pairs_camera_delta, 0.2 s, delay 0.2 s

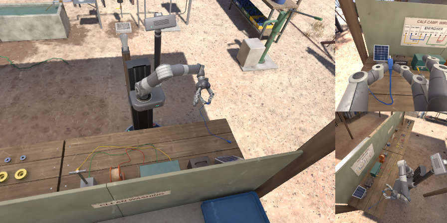R 300 -79 1525, 17 94 -30, -98 12 -17, 9, tips 0 -19 175, 30 90 178, 0 13 178, -30 90 178. Camera 1554, 6 -62 -79

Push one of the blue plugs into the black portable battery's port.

position x=+0 y=+0 z=+0 grip=-9 thumb thumb_x=+0 thumb_y=+15 thumb_z=-6 index index_x=+0 index_y=+2 index_z=+0 middle middle_x=+0 middle_y=-22 middle_z=-10 ring ring_x=+0 ring_y=+4 ring_z=-2
